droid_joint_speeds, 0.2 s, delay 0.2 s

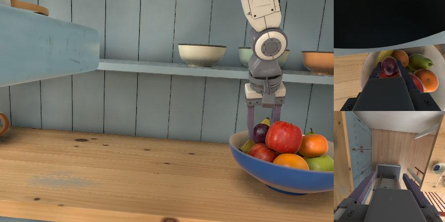R joints -32 15 105 0 61 32, 609 24 371, 0 0 -100, 0 -100 0, 80. L joints 46 59 87 -48 13 87, 662 635 110, 17 41 -90, 99 -6 15, 44. Torso joints 897. Camera 472 -79 295, -7 98 -20, 99 8 6

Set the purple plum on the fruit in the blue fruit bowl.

[0.00, 0.00, 0.00, 0.00, 0.00, 0.00, 0.00, 0.00, 0.03, -0.02, -0.04, -0.01, 0.05, 0.51, 0.000]
